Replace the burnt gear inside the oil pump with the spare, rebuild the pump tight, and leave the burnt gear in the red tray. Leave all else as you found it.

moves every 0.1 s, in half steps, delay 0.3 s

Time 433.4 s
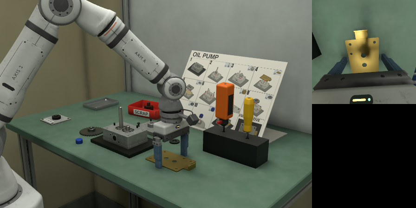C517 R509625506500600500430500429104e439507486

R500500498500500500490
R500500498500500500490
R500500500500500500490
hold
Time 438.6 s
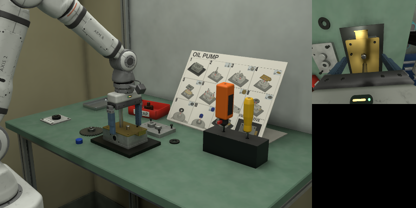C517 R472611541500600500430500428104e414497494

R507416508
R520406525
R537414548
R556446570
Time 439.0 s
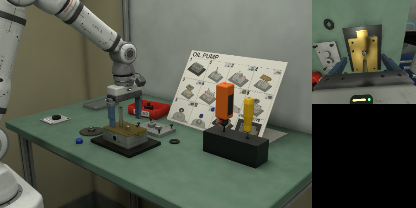C517 R473603542500600500430500428104e412496492

R567484582
R567526582
R558562572
R548584559
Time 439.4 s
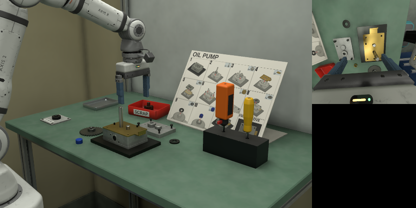C517 R481588552500600500430500429104e413497494

R541592549
R532582540
R520560527
R511534517
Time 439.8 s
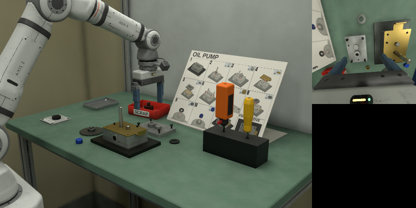C517 R492601566499600499430499429104e426507507

R504514506
R502504502
hold
hold
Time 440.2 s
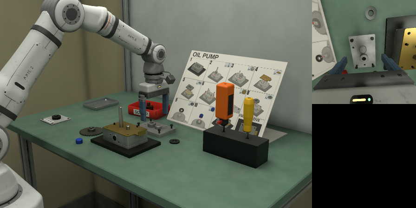C517 R496611571500600500430499429104e433515515

R500512500
R500526500
R500544500
R500552500
R500546500
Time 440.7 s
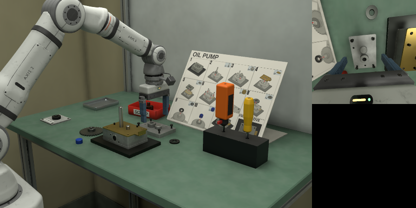C517 R497613572500600500430500429104e434515515

R500530500
R498516500
hold
R500500500
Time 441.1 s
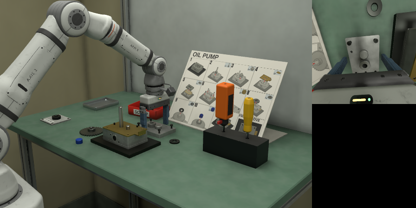C517 R497622572500600500430500429104e436518517

R500498500500500500460
R500498500500500500460
R500500500500500500460
R500500500500500500460
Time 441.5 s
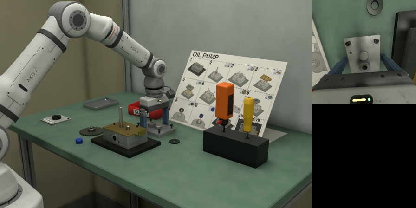C517 R497624572500600500430500428104e437519518

R500500500500500500460
R500500500500500500490
R500500500500500500490
R500500500500500500490
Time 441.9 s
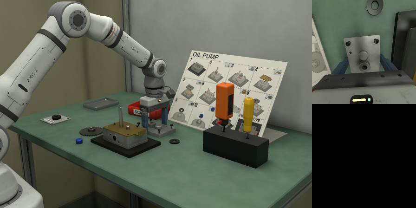C517 R497624572500600500430500428090e437519518

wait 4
R500488500
R500472498
R496446494
R489426487
R479410477
R470406466
R464406460
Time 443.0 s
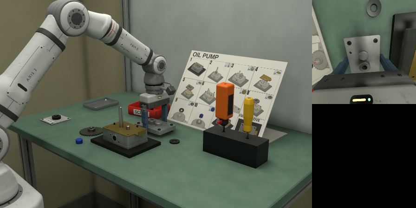C517 R496617571500600500430500428090e434515515

R463410458
R459418451
R451426445
R444444434
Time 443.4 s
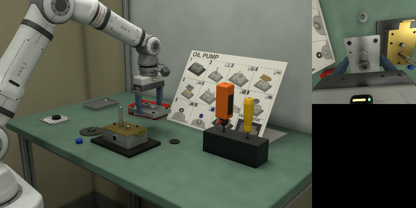C517 R490599564500600500430500428090e424505505

R440466430
R444488432
R451504445
R468516466
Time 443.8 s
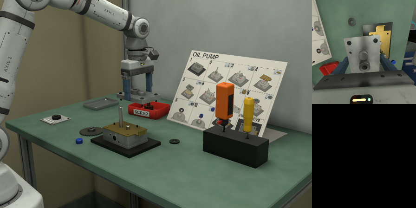C517 R481587554500600500430500428090e415498496

R485522483
R496516496
hold
hold
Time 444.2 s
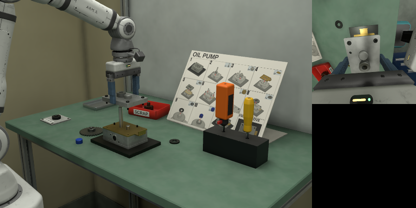C517 R471587543500600500430500428090e406494487

hold
R500496498
R500500498
R498508498
R498518500
R500522500
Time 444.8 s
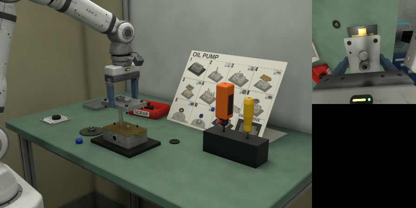C517 R471589542500600500430500428090e406494487

R500532500
R500548500
R500556500
R500550500
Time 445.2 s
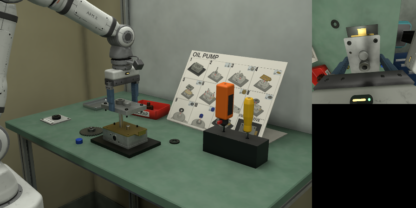C517 R471593542500600500430500428090e407494488

R500534500
R498524500
R500518498
R500516498
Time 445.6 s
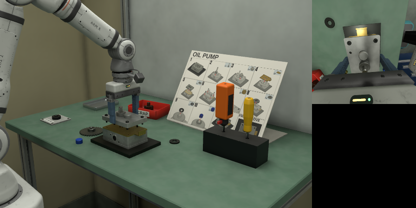C517 R471604542500600500430499428090e411496492

R500510500
hold
R500498500500500500500
R500498498
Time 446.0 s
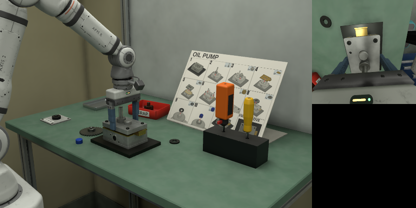C517 R471609542500600500430500428090e413497493

hold
R500502500500500500514
hold
hold
hold
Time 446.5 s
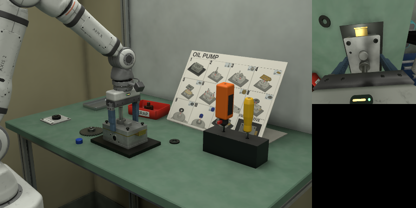C517 R471610542500600500430500428090e413497494

R500490498
R500474498
R508454499
R522436495498500498500
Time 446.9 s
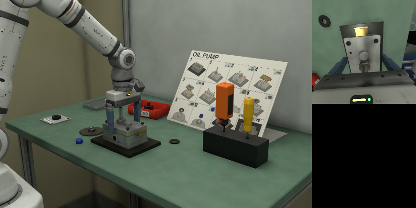C517 R471610542500600500430500428104e413497494

R549436493494500494495
R575446489493500492500
R593458484491500491491
R603460483489500489500
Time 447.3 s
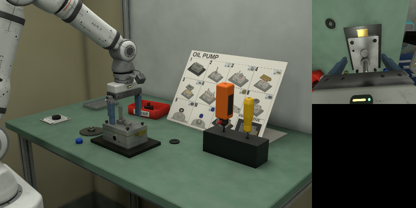C517 R473601542500600500430500428104e411496491

R603460483489500489495
R603460483489500489500
R603460483489500487496
R603460483489498487500
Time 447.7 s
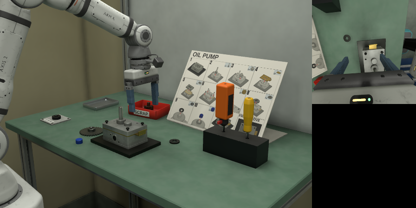C517 R491591539507600493430500428095e417498493

R601458482491498487496
R603458483491500489500
R599460482491500489497
R593464486491500489500
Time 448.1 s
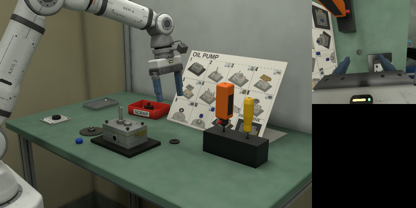C517 R515582535515598485431500428082e430505497

R575470487491500489500
R555478491493500492500
R530486496
R512494499
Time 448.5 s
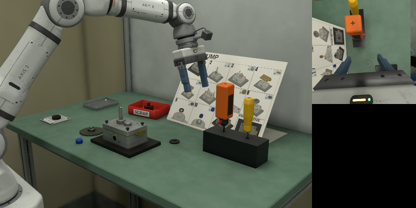C517 R533574532521596479431500428079e439511500

hold
hold
R508510493500500500494
R517520483500502500487
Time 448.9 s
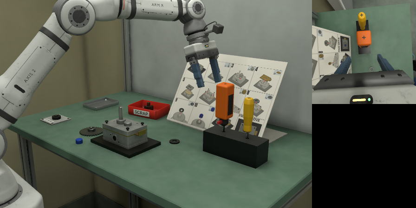C517 R541571531524594476430500428079e444515501

R530536470
R538546462500504500491
R543550459
R541546461500500498497
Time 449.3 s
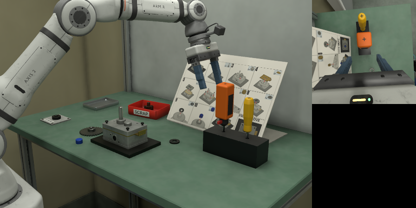C517 R542573529524594476430500428069e445516501

R530536470
R517524479500500500500
R509512491
hold
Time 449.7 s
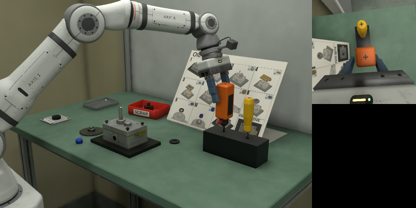C517 R551583521524594476429500429057e451520499

hold
R500498500500500500460
R500500500500500500460
R500500500500500500460
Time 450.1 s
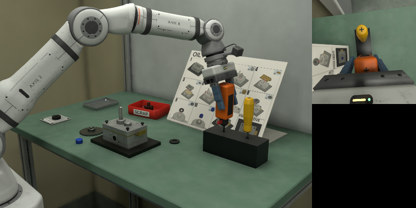C517 R553586518524594476429500429057e453522498

R500500498500500500460
R500500500500500500460
R500500500500500500490
R500500500500500500490
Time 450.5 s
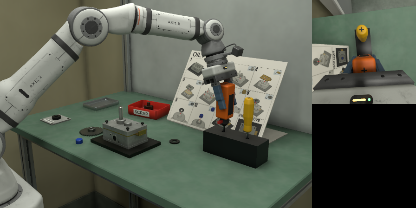C517 R553586518524594476429500429042e453522498

R500500500500500500490
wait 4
R500478500
R500452500
R500416500
R494396500
R478406505
